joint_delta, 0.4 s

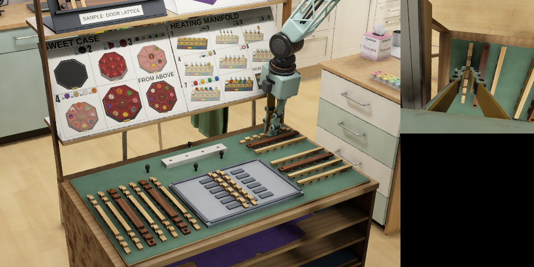R joints -14 42 101 -5 27 -71, 853 195 41, 17 0 -99, -99 0 -17, 11. Torso joints 87. Base. Camera -620 1306 950, 78 -43 -45, -49 -87 0

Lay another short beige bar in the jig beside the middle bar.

R477461510484541597489 B500500500
